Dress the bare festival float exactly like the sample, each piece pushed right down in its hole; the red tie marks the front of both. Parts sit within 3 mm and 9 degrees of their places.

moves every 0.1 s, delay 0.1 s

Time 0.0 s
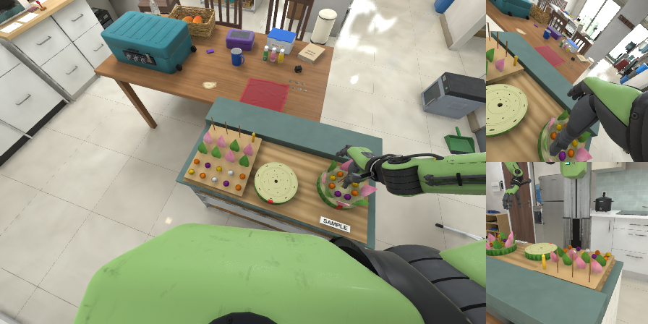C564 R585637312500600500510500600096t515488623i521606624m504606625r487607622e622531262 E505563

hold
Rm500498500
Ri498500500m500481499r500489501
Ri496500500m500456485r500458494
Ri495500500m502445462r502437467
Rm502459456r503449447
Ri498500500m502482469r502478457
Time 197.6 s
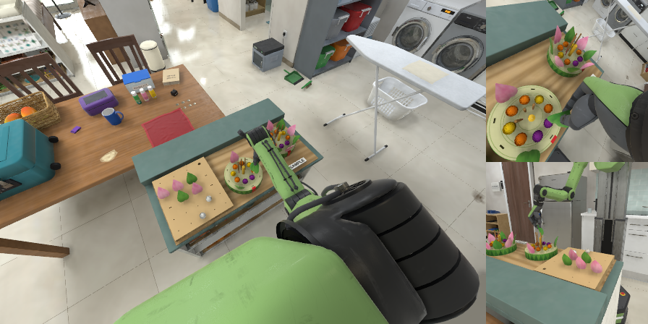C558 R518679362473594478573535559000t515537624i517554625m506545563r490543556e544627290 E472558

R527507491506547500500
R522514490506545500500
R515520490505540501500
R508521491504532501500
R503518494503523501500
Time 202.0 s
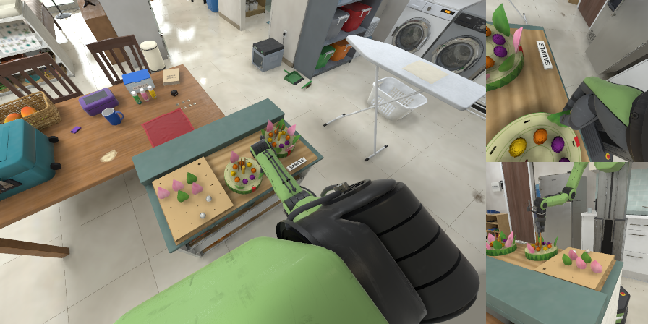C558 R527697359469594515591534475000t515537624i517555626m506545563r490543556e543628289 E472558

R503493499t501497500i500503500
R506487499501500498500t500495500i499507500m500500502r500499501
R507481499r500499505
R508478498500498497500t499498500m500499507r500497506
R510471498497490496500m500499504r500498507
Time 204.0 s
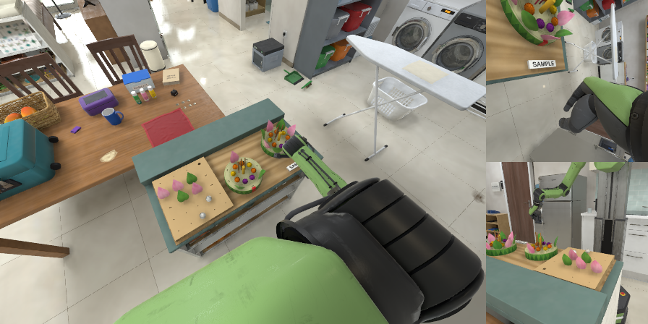C558 R574676345535580451553526581007t515531624i516563626m506543574r490540566e577619283 E472558

B500500502
B500500508
B500500517
B500500527
B500500536
R499500501500499500500 B500500544
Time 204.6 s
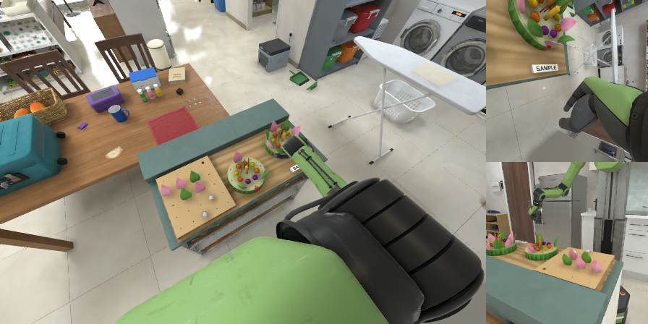C558 R574676345535580451553526581007t515531624i516563626m506543574r490540566e577619283 E472558

B500500552
R499500500 B500500559
B500500565
B500500571
R499499500 B500500576
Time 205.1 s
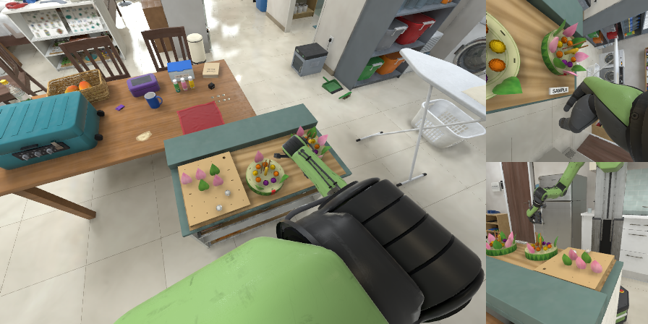C558 R574676345535580451552526581007t515531624i516563626m506543574r490540566e577619283 E472558

B500500581
B500500583
B500500585
B500500586
R499500500 B500500587
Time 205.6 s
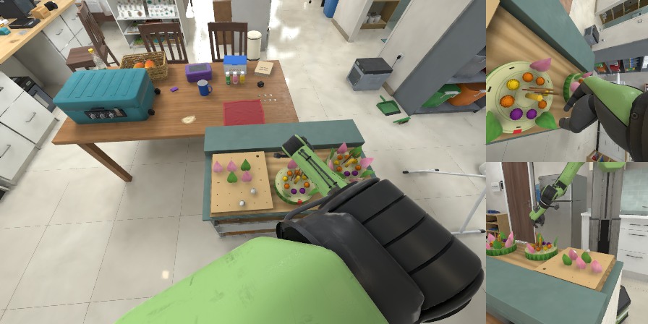C558 R574675345535580451552527581007t515531624i516563626m506543574r490540566e577619283 E472558

B500500586
B500500584
B500500581
B500500577
B500500573
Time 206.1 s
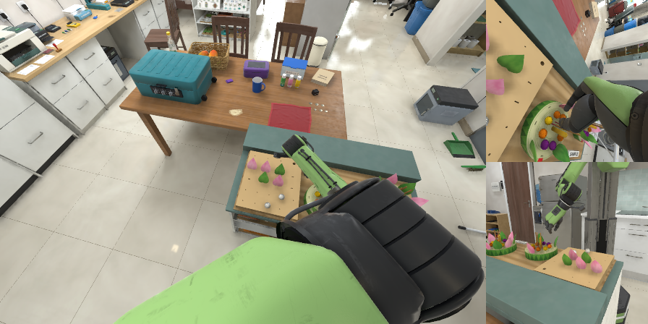C558 R574675345535580451552527581007t515531624i516563626m506543574r490540566e577619283 E472558

B500500567
B500500560
R501500500 B500500553
R501500499 B500500546
B500500537
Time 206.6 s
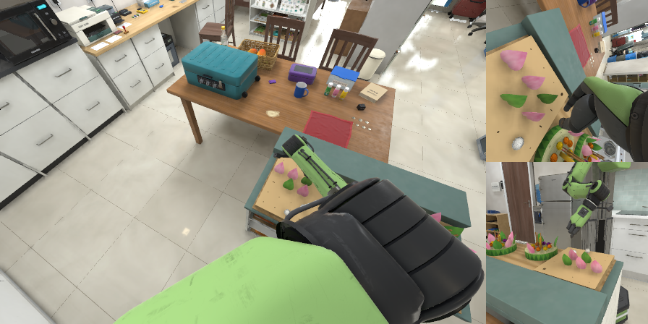C558 R574675345535580451552527581007t515531624i516563626m506543574r490540566e577619283 E472558

B500500528
B500500519
B500500510
R501500500
hold
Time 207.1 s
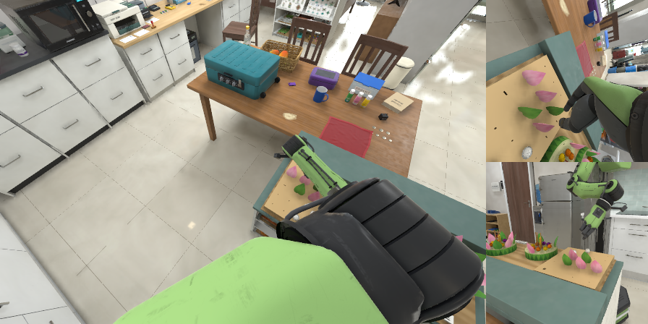C558 R574675345536580451552526581007t515531624i516563626m506543574r490540566e577619283 E472558

hold
hold
hold
R501507498t500498500i499501499
R502516497499500501500
R502527497498501503500i499501500
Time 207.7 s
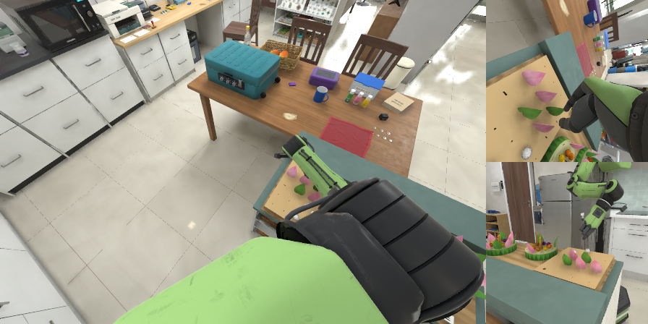C558 R575676345535580451552526581007t515531624i516563626m506543574r490540566e577619282 E472558

R501534499498503504500
R500535499499503504500
R500530499500503504500
R498524497500502503500
R497519495500501503500
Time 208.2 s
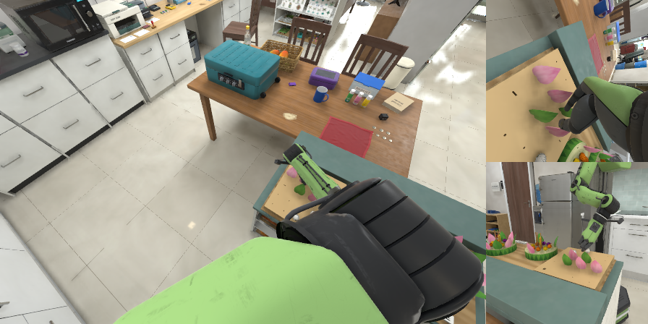C558 R575691344530580448553531579010t515529624i515564626m506543574r490540566e571622283 E472558

R496515495500500502500
R497513495500500502500
R498508497
hold
hold
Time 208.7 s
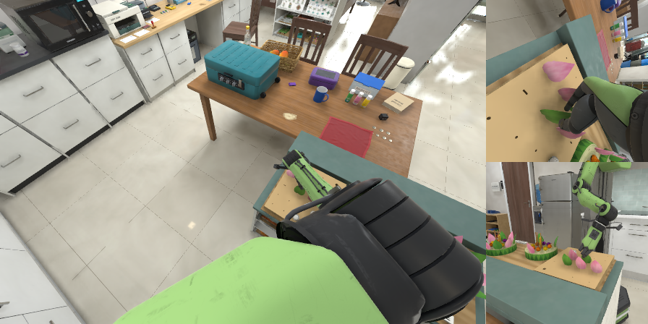C558 R574700342525581447553534577010t515529624i515564626m506543574r490540566e569624282 E472558

hold
Rt500505500i501494500
hold
Rt500505500i501494500
Rt500504500i501494500
Rt500504500i500494500
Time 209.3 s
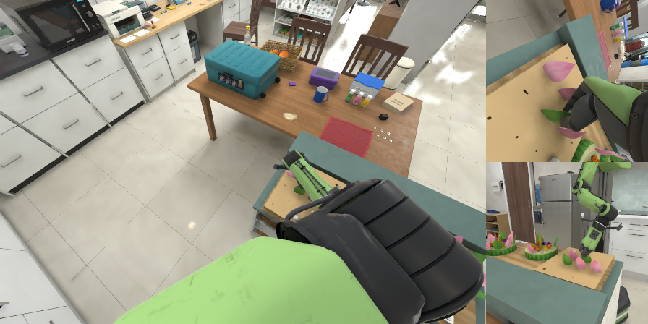C558 R573700342525581447553534578001t515534624i516558626m506543574r490540566e569624282 E472558

Rt500504500i501494499
Rt500501500i500497499
Rt500506498i501494498m500500499r500500499
Rt501510496i502490496m500500497r500500497
Rt501512495i502488495
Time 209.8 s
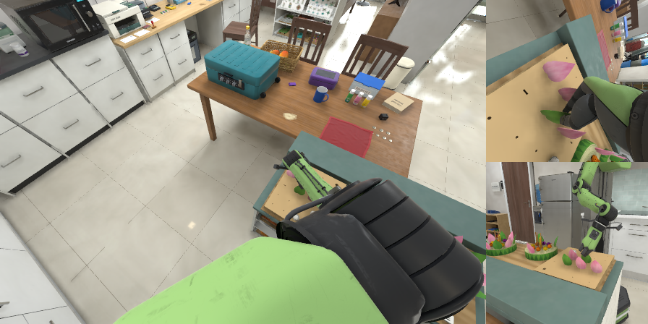C558 R573700342525581447553534578000t515536624i516554626m506543574r490540566e569624282 E472558

R499496500t501511496m500500497r500500497
R499488500500500499500t501512497i502488496m500500497r500500497
R499481500500499498500m500500497
R500477499500499497500m500500497r500500497
R503472498501498496500
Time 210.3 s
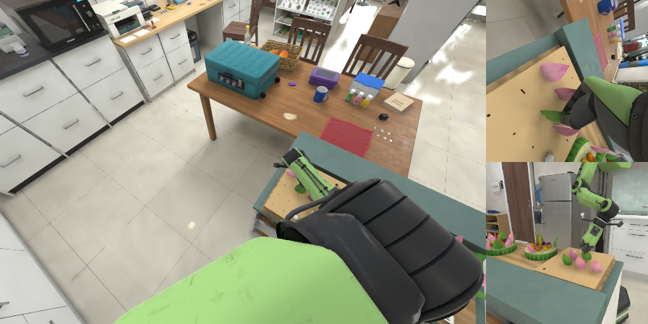C558 R573695342527581448553533578000t515537624i517554626m506544569r490540561e570623281 E472558

R508466496502496495500m500500497r500501497
R519463491503492492500
R531464487504489490500t502511496m500500497r500501498
R541471484504484489500
R547480482503478489500m500501498r500501499
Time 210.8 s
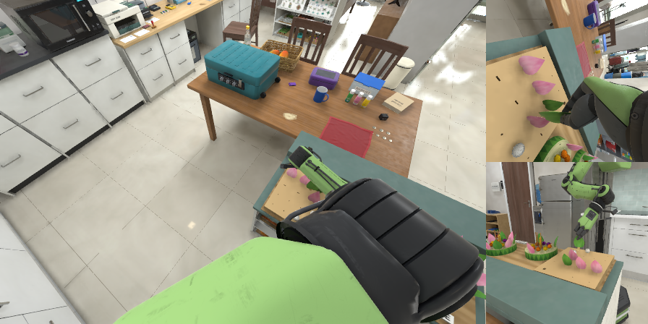C558 R584677338544579457546521586000t515537624i517554626m506544565r490541557e584616276 E472558

R549490481500473491500
R549497481496468493500
R546504482492467496500
R541510484489468500500
R539516483488474504500
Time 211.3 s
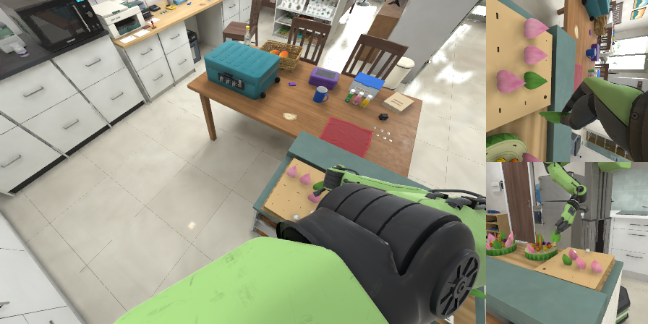C558 R609674330569571484498523597000t515537624i517554626m506545563r490542556e610587270 E472558

R539521480489483507500r500501499
R536525474492494509500
R530525469496503510500
R521522469499508510500
R512516475500508507500
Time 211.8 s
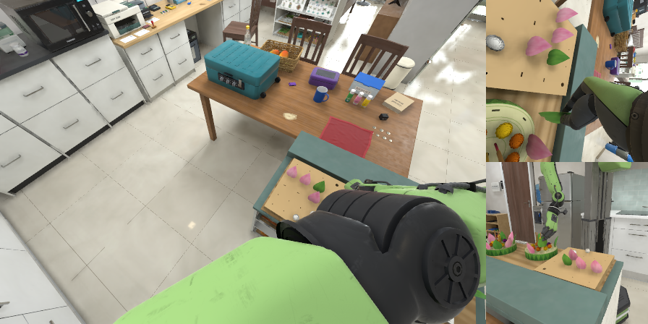C558 R627685318561578485478534591000t515537624i517554626m506545563r490543556e615573271 E472558

R505510485500505504500
R501504494
Rt503512496
hold
hold
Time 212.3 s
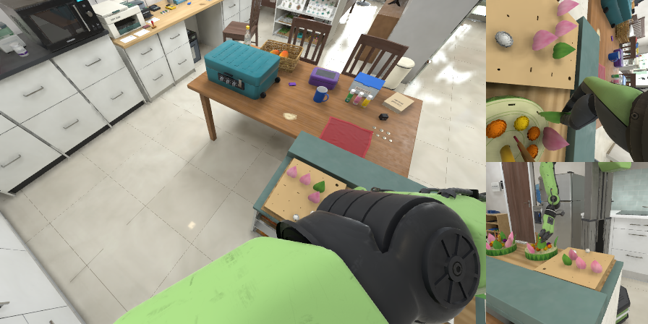C558 R629689312556581482482533592000t515537624i517554626m506545563r490543556e615576266 E472558

R500500500501502500500
R500500500502506500500
R501501499503509499500
R501501499503509499500
R500502499502507500500
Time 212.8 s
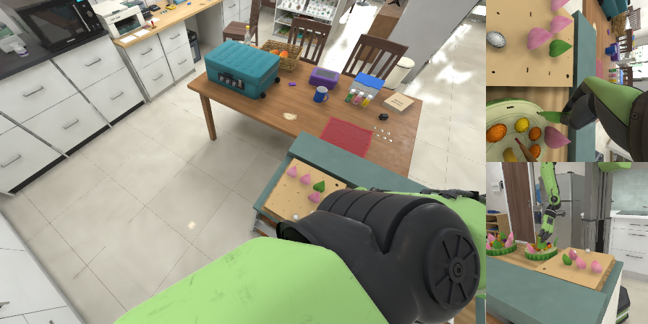C558 R629690312555581479490531595000t515537624i517554626m506545563r490543556e615577265 E472558

R499502499501504500500
R499503499
R500503500
R500504501500500500500
R501504501
